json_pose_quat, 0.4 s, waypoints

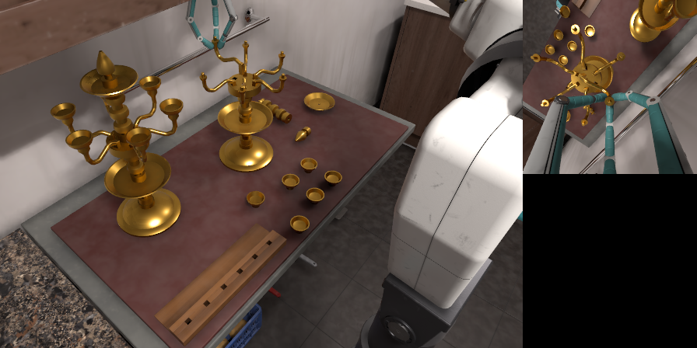R 689 -200 345, -4 0 -100, 97 23 -4, 8, tips 0 -12 198, 10 5 198, -7 4 197. Base. Camera -21 364 791, 50 -51 -70, -71 -70 1
{"arm": {"position": [0.689, -0.200, 0.345], "rotation": [0.018, -0.621, -0.783, 0.012], "gripper": 0.008, "thumb": [0.000, -0.012, 0.198], "index": [0.010, 0.005, 0.198], "middle": [-0.007, 0.004, 0.197]}, "base": [0.000, 0.000, 0.000]}

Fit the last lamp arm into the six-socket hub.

{"arm": {"position": [0.721, -0.203, 0.326], "rotation": [0.009, -0.621, -0.783, 0.011], "gripper": 0.014, "thumb": [0.000, 0.008, 0.190], "index": [-0.013, -0.013, 0.185], "middle": [0.014, -0.007, 0.187]}}
